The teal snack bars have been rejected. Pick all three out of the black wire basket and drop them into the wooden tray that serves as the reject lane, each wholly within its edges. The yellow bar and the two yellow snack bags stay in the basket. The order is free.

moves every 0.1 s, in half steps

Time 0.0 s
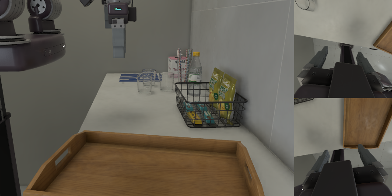C516 R482523435500600500505500400094e434414433 L463507520501600500506499400094e409408525

R497498500 L497498500
R497504500 L497504500
R497518500e500518500 L498518499e500518500
R498534499e500536500 L500534500e500536500
R500546500e502546501 L499546502e502544501
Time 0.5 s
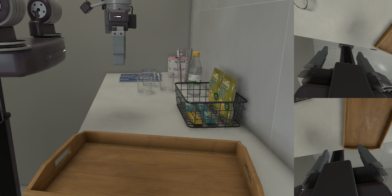C516 R482527435500600500505500400094e435418433 L463511520501600500506500400094e410412525

R499550502e507546500 L497550500e506542499
R497544500e503542500 L498544499e503542500
R498536499e497538500 L498536499e497540500
R497526500e491536499 L497526500e492538501
R497512500e490522500 L497512500e492524501
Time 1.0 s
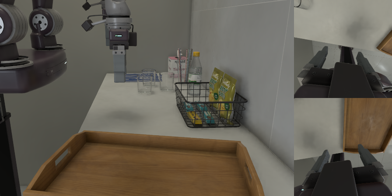C516 R482539435500600500505500400094e435429433 L463523520500600500506499400094e410423525

hold
hold
hold
hold
R497498493 L512504497500502500460
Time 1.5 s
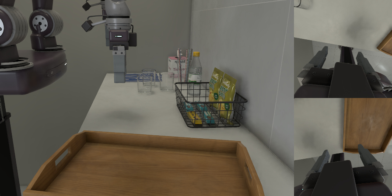C516 R482539435500600500505500400094e434430433 L464523520501600499505499400091e409424525

R494498484 L531508495501504498460
R493500473 L552512493501512496467
R491500461 L566516491499524494500
R487498449 L569518490500530493500
R485498438 L569518490501534491500
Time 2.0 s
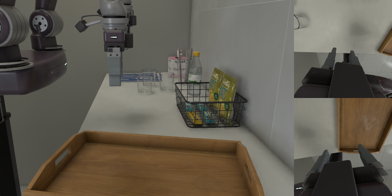C516 R479539424500600500505500400094e433430430 L480527517504600499486500401043e423427524

R484498430 L567516489501536488500
R481498423 L564516489501536488500
R479496419 L564516489500536490500
R480496414 L566516491500536490500
R480498412 L566518491501536488500
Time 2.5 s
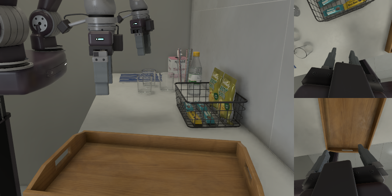C516 R475538402501600501505501400094e431430422 L499532514512599497454503411043e437433522

R480498412 L564518489501536488500
R478498413 L564520489501536488500
R479498416 L564522489501536488500
R480496422 L563524488500536490500
R482496426 L563524488500536490500
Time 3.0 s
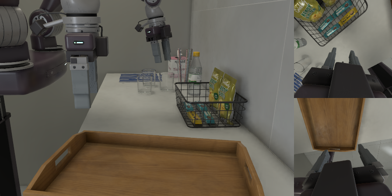C516 R469538379500600501505501400094e430432412 L517538510519598492427509432043e449441521

R485498435 L560526489501536488500
R486498443 L560528489501536488500
R490498456 L558532488500536490500
R491498469 L557534486500536490500
R493498483 L555536488501536488500
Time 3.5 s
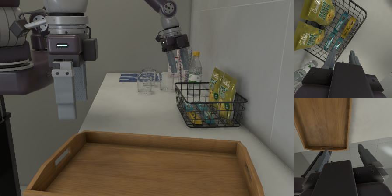C516 R466538367500600500505500400094e431434405 L534547506523596486410516460043e462453520

R497498493 L551538487501536488500
L549542486500536490500
L548544485498534489500
R496498502 L544552483498536489500
L543560481500534490500
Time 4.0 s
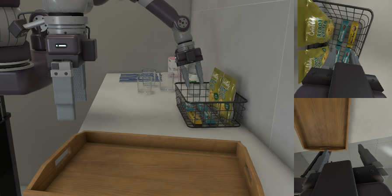C516 R466538366500600500505500400094e431434404 L546558501525594479403523489043e472470520

L538568481501524491500
L533570482500514493500
L522558486
L511540491
L503518495
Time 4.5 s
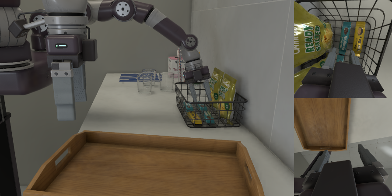C516 R466538366500600500505500400094e431434404 L554575496526594476404527502043e478490518

hold
hold
hold
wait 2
R498496503 L497496505500502500500
R495494504
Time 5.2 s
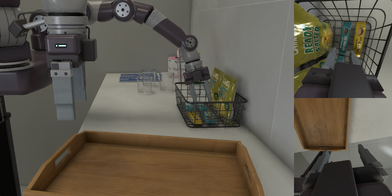C516 R466538366500600500505500400094e431434404 L555575496526593476404528502043e478490518

hold
hold
hold
L497498490500498500500
L500500480499496502500
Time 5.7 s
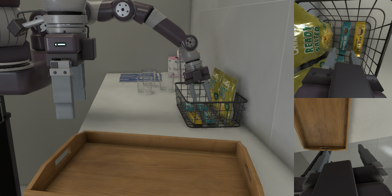C516 R466538366500600500505500400094e430434404 L554575496526593476404528502043e478490518

L504514478499494502500
L507530480
L508534486500498500500
L506528492
R498498503 L505524496
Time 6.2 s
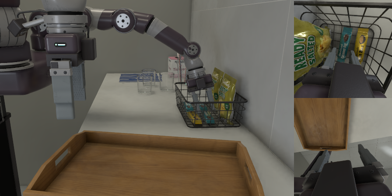C516 R466538366500600500505500400094e430434405 L557582491526594477403526499043e479501515

L504520498
hold
L497502500
hold
hold
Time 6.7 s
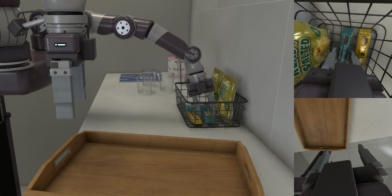C516 R466538366500600500505500400094e430434405 L557585490526594476404526499043e479506514

hold
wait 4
L496496502500500500494
hold
L496498502498500499494
hold
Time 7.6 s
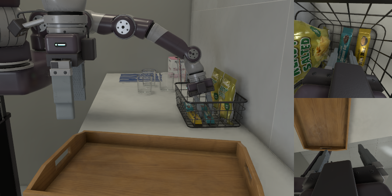C516 R466538366500600500505500400094e430434405 L557585490526593476404527499033e479505514

L496498502500500500494
hold
L495490504
L493476507
L486454510
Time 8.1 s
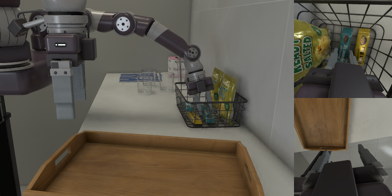C516 R466538366500600500505500400094e430434405 L557583490526593476404527499033e479502515

L477432515
L467416511
L458406500
L451414479
L443424456
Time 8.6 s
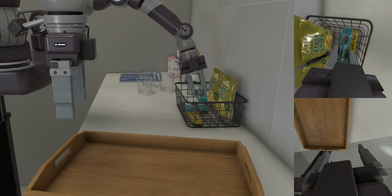C516 R466538366500600500505500400094e430434404 L548562491527593476404528498033e473474515

L439442437500502503500
L441462424500506503500
L443480415499506502500
L444492410499506502500
L446500407500506500500
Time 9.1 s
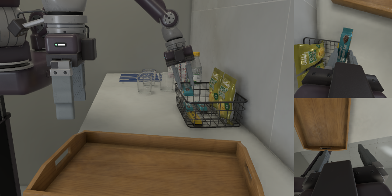C516 R466538366500600500505500400094e430434405 L533553472526594476404527501033e463462504

L450506405500508500500
L452512409
L453516407497506500500
L453520407497508500500
L454522410498506499500
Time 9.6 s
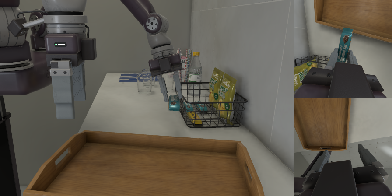C516 R466538366500600500505500400094e430434405 L520557446524594474404526507033e458464489

L455524409498506499500
L455526409498506499500
L455530411498506499500
L456536414498506499500
L458542418498506499500
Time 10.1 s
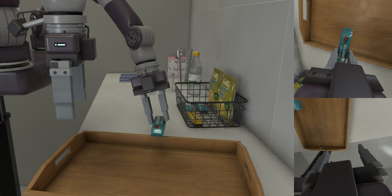C516 R466538366500600500505500400094e430434405 L508565421523594473404527512033e453474475

L461552423500506500500
L470556442
L481554464
L490544486
L497532498
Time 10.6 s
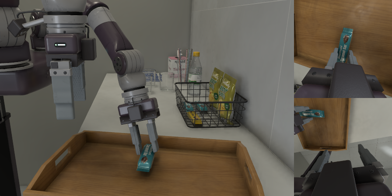C516 R466538366500600500505500400094e430434405 L500580405522594473405526515033e450490466

L498518503
L498506503
L498500503498500499511
L499498502
hold
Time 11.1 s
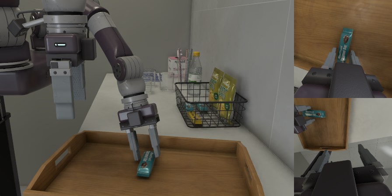C516 R466538366500600500505500400094e430434405 L500583405522593472405527515044e450492466

hold
hold
hold
L494484505
L491466513
L496452529
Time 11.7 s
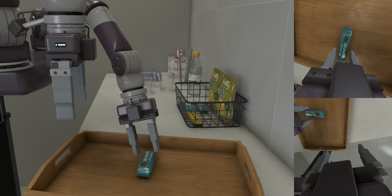C516 R466538366500600500505500400094e430434405 L499578407522593472405527515044e450488467

L503448547
L516452570502498501500
L528458589503494502500
L533462598505494503500
L537468600506492502500
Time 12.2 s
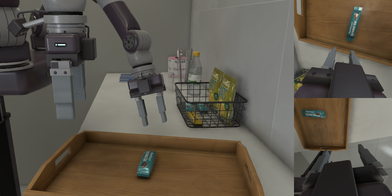C516 R466538366500600500505500400094e430434405 L506567428522594474404526512044e453471478

L538472601506492502500
L540472602506492502500
L540474602506492502500
L542476604506492502500
L542476604506490502500
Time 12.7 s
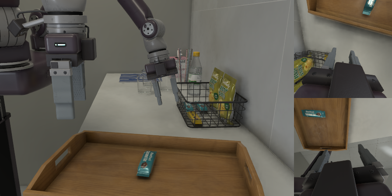C516 R466538366500600500505500400094e430434405 L518560455523595480403524506044e458463492

L542478604506490502500
L543478602506492502500
L543478602507492500500
L543480602507492500500
L543484605504492501500
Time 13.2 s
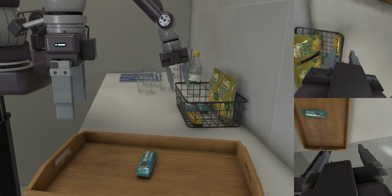C516 R466538366500600500505500400094e430434405 L530555482523596487403523500044e463461506

L545488606504490501500
L546492604507490500500
L548502601507492500500
L546512597504492501500
L548528591504492501500
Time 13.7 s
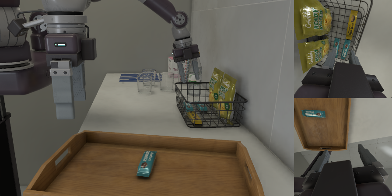C516 R466538366500600500505500400094e430434404 L544556509522597492403522493044e470467519

L548544581506492499500
L541560559
L532570535
L518560516
L509542504
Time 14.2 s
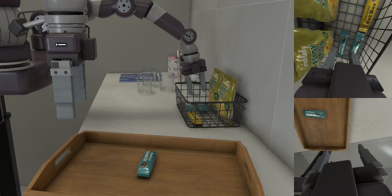C516 R466538366500600500505500400094e430434405 L553572520522597495403522491044e477486525

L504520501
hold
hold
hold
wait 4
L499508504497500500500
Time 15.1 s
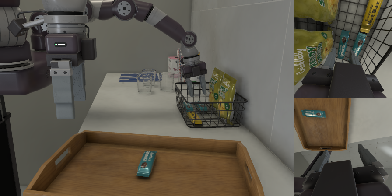C516 R466538366500600500505500400094e430434404 L554573520523597495403522491044e478489525

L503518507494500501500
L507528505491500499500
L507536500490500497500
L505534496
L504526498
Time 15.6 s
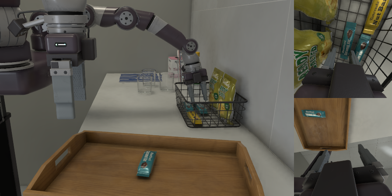C516 R466538366500600500505500400094e430434404 L556582520523597489403522489044e479499527

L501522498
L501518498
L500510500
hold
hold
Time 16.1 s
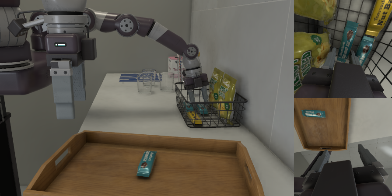C516 R466538366500600500505500400094e430434404 L557586519523597489403522489044e479505527

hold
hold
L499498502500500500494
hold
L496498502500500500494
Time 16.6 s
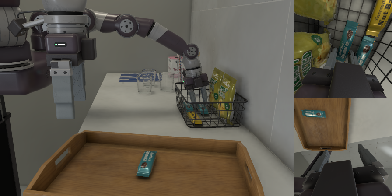C516 R466538366500600500505500400094e430434404 L557586519523597489403522489033e479505527

hold
L497496500500500500494
hold
L496490502
L492476504
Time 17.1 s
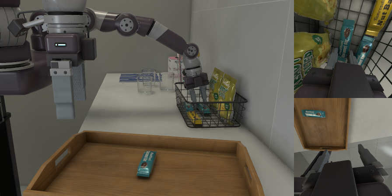C516 R466538366500600500505500400094e430434404 L557584519523597489403522489033e479504527

L487454505
L479430505
L471412499
L459406488
Re503502500 L452410471e472392485
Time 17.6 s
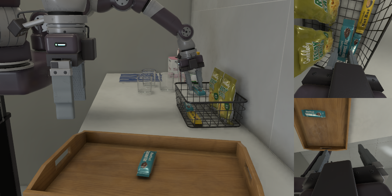C516 R466538366500600500505500400094e430434404 L550564518524596489403523489033e476480526

L446422452499502502500
L441442435499504502500
L440460423499506502500
L440472415499506502500
L441484411500506503500
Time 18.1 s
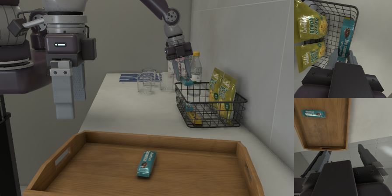C516 R466538366500600500505500400094e430434404 L534552499524596488403523493033e466459517

L442494409499508502500
L443502408499508502500
L445508409499508502500
L446512407499508502500
L446516407498508499500
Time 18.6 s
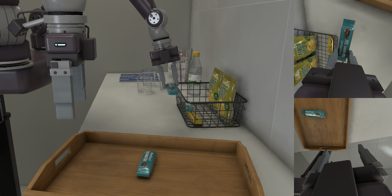C516 R466538366500600500505500400094e430434405 L519554473522597487402522500033e459455503

L448516408498508499500
L448516408499508502500
L448516408499508502500
L448518408498508499500
L448520408498508499500
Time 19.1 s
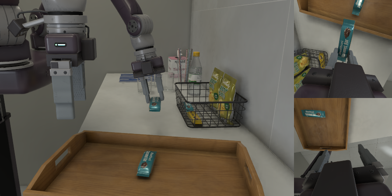C516 R466538366500600500505500400094e430434405 L505560448521597486403522507033e453458489

L449522410497508500500
L449524410499508502500
L449528410498508499500
L451534413498506499500
L451542418497506500500
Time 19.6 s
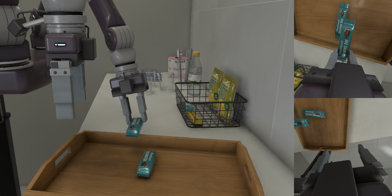C516 R466538366500600500505500400094e430434405 L493567425520597485403522513033e447467474

L456550424497506500500
L466556441
L477556464
L487546483
L495532497
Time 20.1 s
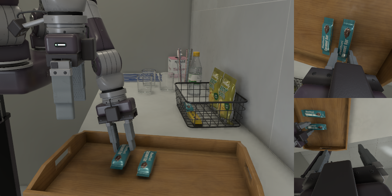C516 R466538366500600500505500400094e430434405 L485581412519597483404522515033e444481464

L499518502
L499506502
L498500503500500500511
hold
hold
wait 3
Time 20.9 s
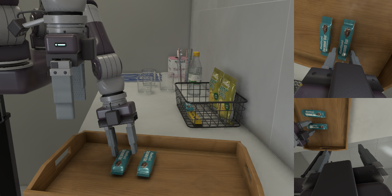C516 R466538366500600500505500400094e430434405 L485584412519597483404522515044e444483464

L495484504
L493466507
L496454522
L505450541500500500516
L522454562
